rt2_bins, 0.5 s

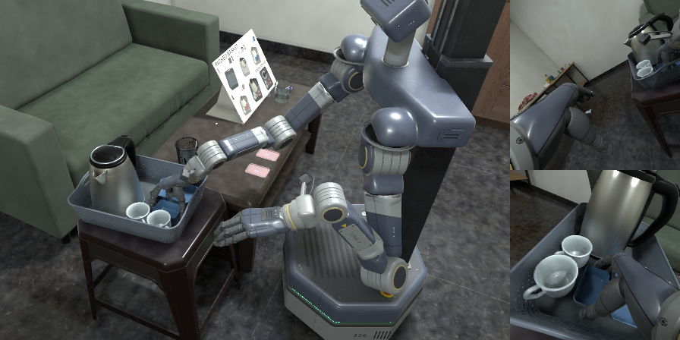R 647 82 529, 14 33 -93, 92 -40 0, 84, tips 15 -4 124, 24 96 126, 7 95 125, -10 43 56, -22 42 51. L 420 349 699, 40 0 -91, -91 0 -40, 96, tips 15 12 123, 21 -106 124, 4 -106 125, -13 -107 122, -28 -104 102. Base. Camera 425 1017 1477, -3 -77 -64, -100 2 3

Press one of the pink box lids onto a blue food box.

0 128 128 128 128 128 128 22 128 128 128 128 129 128 128 129 128 128 127 133 128 127 132 128 128 128 128 128 128 0 128 128 128 128 128 128 128 128 128 128 128 128 128 128 128 128 128 128
